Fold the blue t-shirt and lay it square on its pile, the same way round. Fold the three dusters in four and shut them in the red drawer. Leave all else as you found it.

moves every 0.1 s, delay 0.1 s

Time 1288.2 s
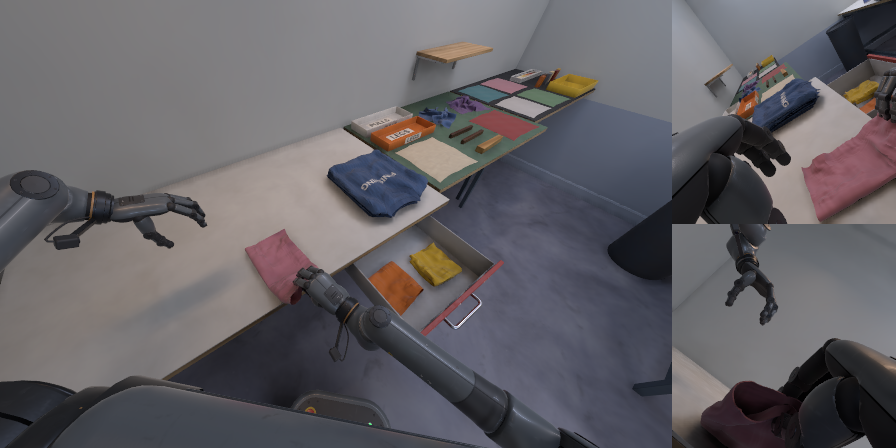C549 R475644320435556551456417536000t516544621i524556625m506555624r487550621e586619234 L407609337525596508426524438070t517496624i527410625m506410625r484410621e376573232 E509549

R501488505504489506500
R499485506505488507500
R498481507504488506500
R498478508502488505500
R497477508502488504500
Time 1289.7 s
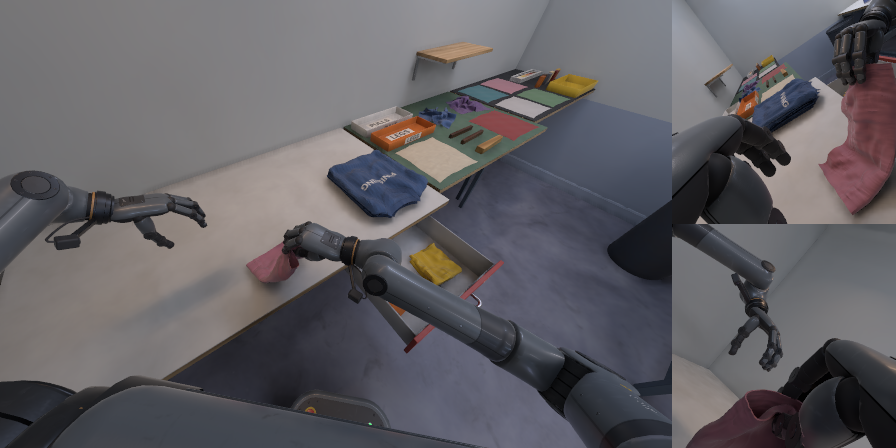C549 R471614328432569525435428524000t516545621i524555625m506555624r487550621e589610257 L407609337525596508426524438070t517496624i527410625m506410625r484410621e376574232 E509549

R501482506494513490500
R500481506494513490500
R500481506495512490500
R501480505495512489500
R501479504494512489500
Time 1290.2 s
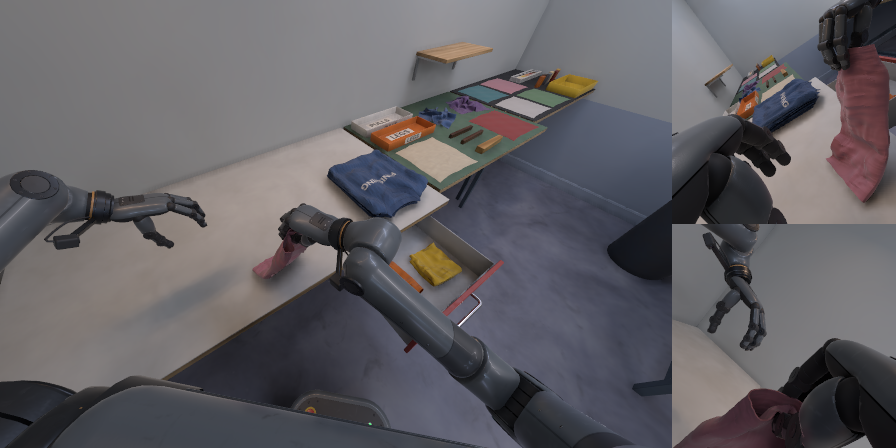C549 R472605331451582529431443544000t516545621i524556625m506555624r487550621e575618254 L408609337525596508426524438070t517496624i527410625m506410625r484410621e376573232 E509549

R502479503494512490500e484493522
R505479502494511492500e496486528
R509478502494509493500r500499500e502482530
R513477502494508493500e500483527
R517476502494508493500
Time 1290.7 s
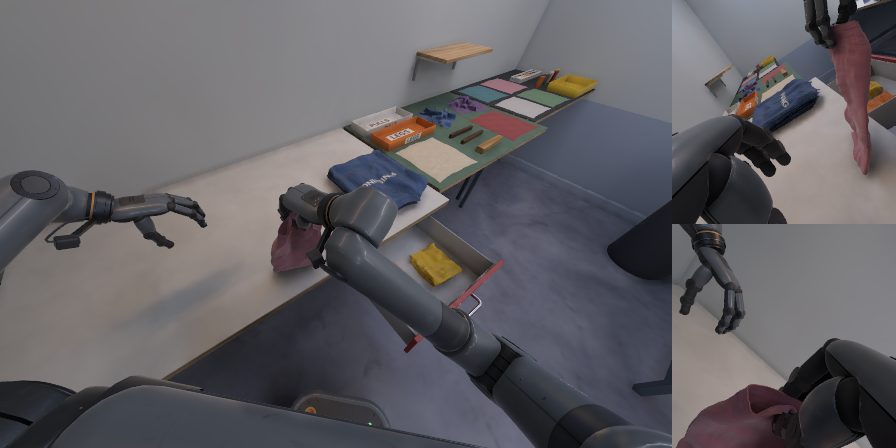C549 R476593332472592527434461564000t516545621i524556625m506555624r487549621e569612269 L407609337525596508426524438070t517496624i527410625m506410625r484410621e376574232 E509549

R519477501493508493500
R519479501494508494500
R512486501
R504495500499501499500
hold
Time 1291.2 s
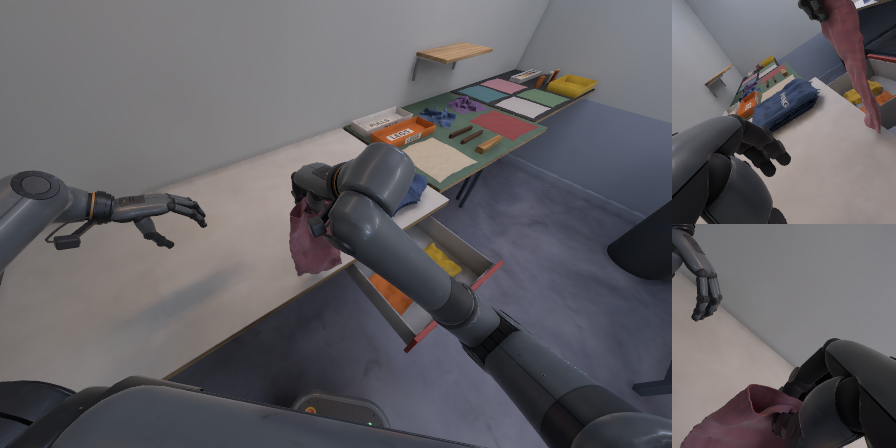C549 R484585333482596522438472573000t516545621i524556625m506555624r487549621e567607276 L408609337525596508426525438070t517496624i527410625m506410625r484410621e376574232 E509549

hold
hold
hold
hold
R501500500
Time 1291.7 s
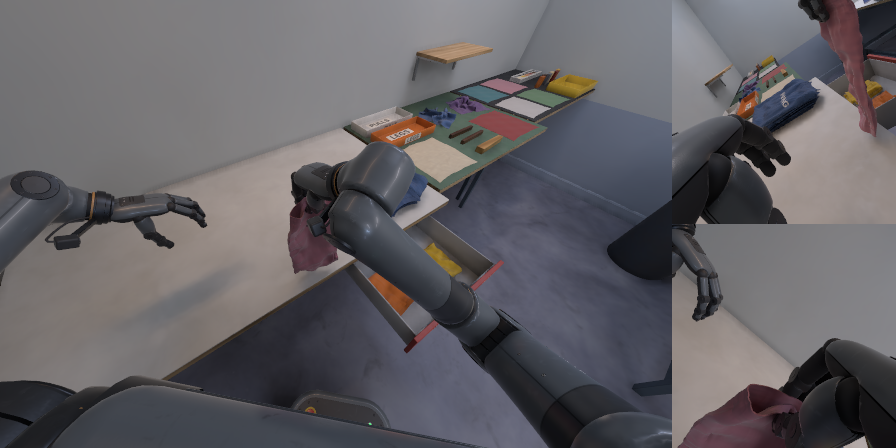C549 R484585333482596522438472573000t516545621i524556625m506555624r487549621e567607276 L408609337525596508426525438070t517496624i527410625m506410625r484410621e376574232 E509549

hold
hold
hold
hold
R500500500
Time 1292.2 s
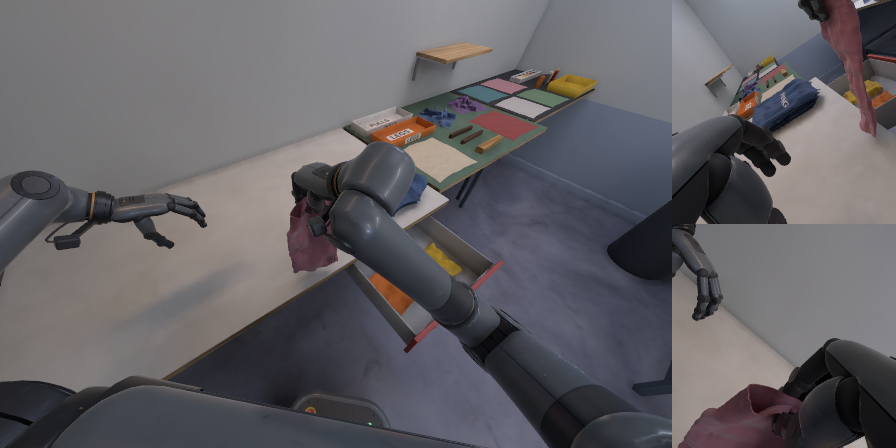C549 R484585333482596522438472573000t516545621i524556625m506555624r487549621e567607276 L408609337525596508426525438070t517496624i527410625m506410625r484410621e376574232 E509549

hold
hold
hold
hold
hold
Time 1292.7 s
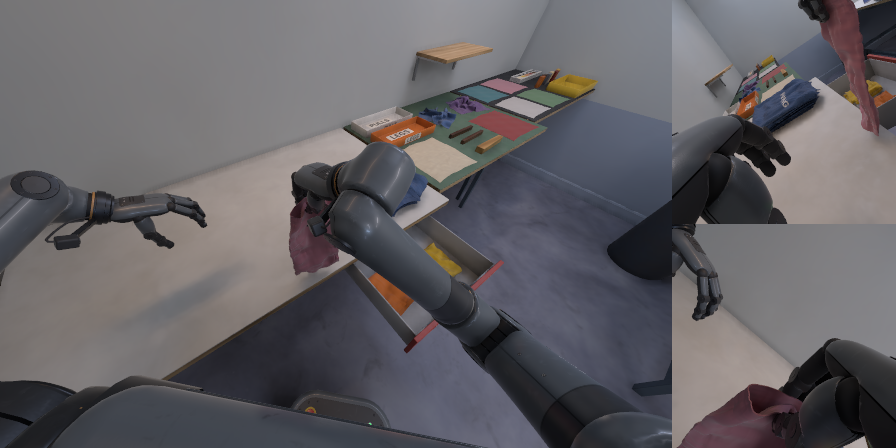C549 R484585333482596522438472573000t516545621i524556625m506555624r487549621e567607276 L408609337525596508426525438070t517496624i527410625m506410625r484410621e376574232 E509549

hold
hold
hold
hold
hold
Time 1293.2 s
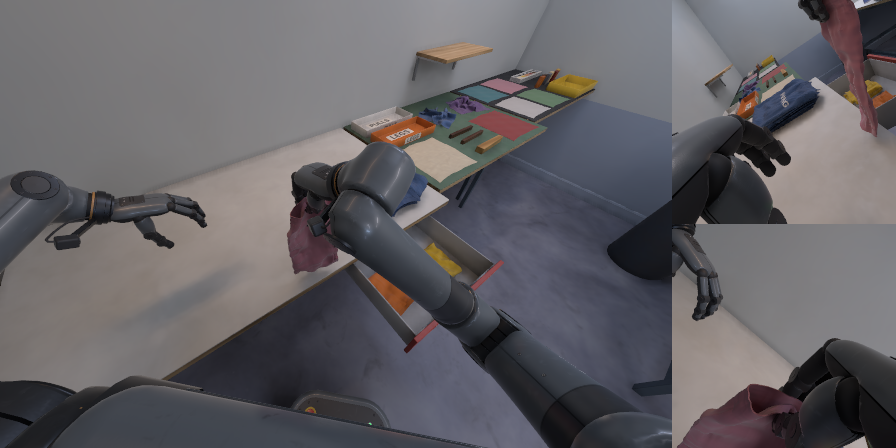C549 R484585333482596522438472573000t516545621i524556625m506555624r487549621e567607276 L408609337525596508426525438070t517496624i527410625m506410625r484410621e376574232 E509549

hold
hold
R516499499499501499500
R531498498498501498500
R537499497498500498500
R538499497
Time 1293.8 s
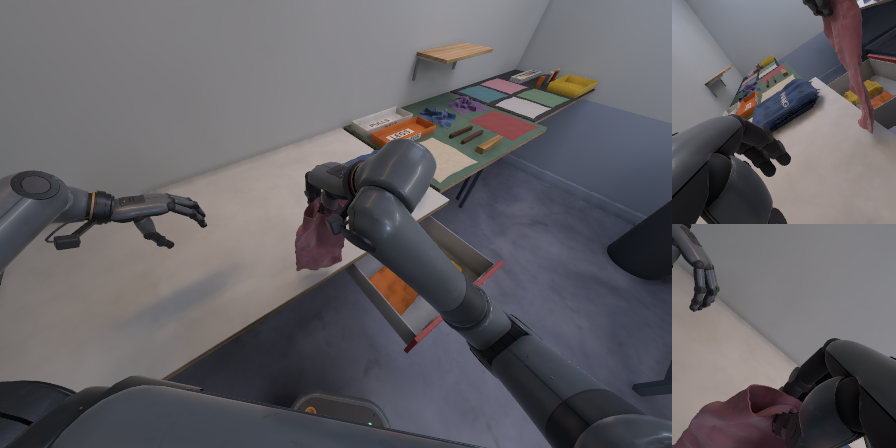C549 R494584332484597520438475574000t516545621i524556625m506555624r487549621e572608273 L408609337525596508426525438070t517496624i527410625m506410625r484410621e376574232 E509549

R537499497498500499500
R537500498498500498500
R537501498498500498500
R537502498498500498500
R538503498
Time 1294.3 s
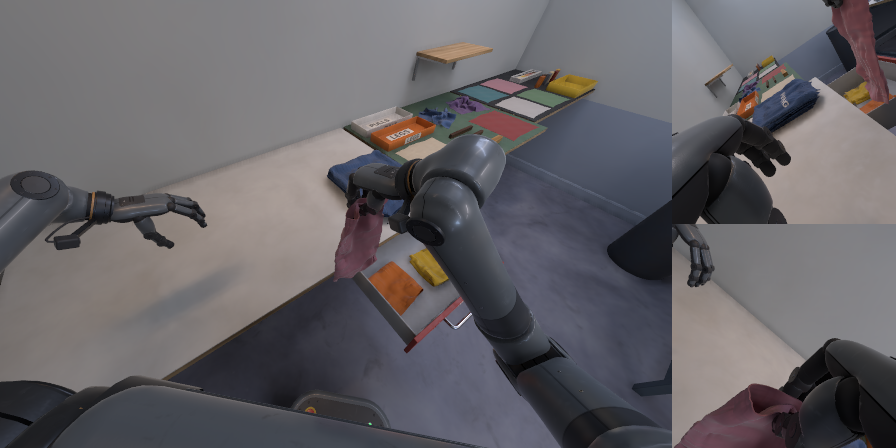C549 R513585331486598517437478575000t516545621i524556625m506555624r487549621e580609267 L408609337525596508426525438070t517496624i527410625m506410625r484410621e376574232 E509549

R538505498499499499500
R538506498498499499500
R537507497498499498500
R536508497e509504482
R534510497499500498500e507505481
